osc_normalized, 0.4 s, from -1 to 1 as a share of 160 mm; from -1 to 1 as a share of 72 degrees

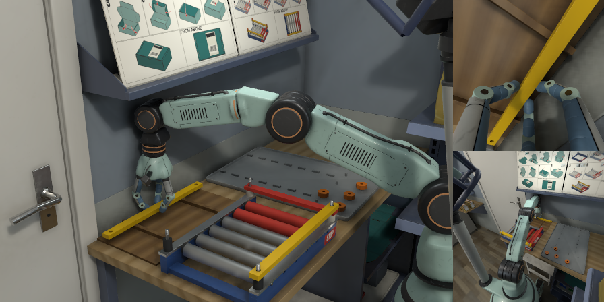R 662 67 880, 5 -1 -100, 98 -19 5, 31, tips 0 -25 147, 19 12 147, -21 12 147. Base. Camera -49 1118 1527, 40 -84 -37, -90 -43 -1

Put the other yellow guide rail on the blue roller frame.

[0.000, 0.000, 0.000, 0.000, 0.000, 0.000, 0.85, 0.000, 0.051, -0.016, -0.023, -0.012, -0.022, 0.056, -0.031, -0.022, 0.000, 0.000, 0.000]
